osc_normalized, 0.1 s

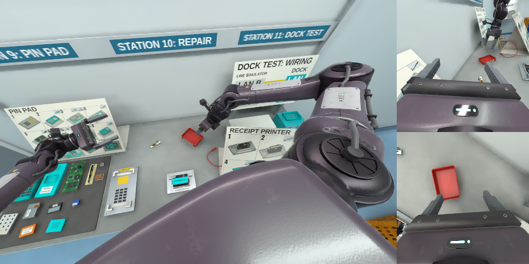R 470 -289 97, 36 11 -93, 28 -96 0, 98. L 621 123 212, 9 -99 -7, -96 -7 -28, 110. Base. Camera 117 -37 689, 48 -29 -83, -51 -86 0

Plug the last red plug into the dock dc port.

[0.016, 0.109, -0.068, 0.009, -0.028, 0.037, -0.77, 0.000, 0.000, 0.000, 0.000, 0.000, 0.000, -1.00, 0.000, 0.000, 0.000]
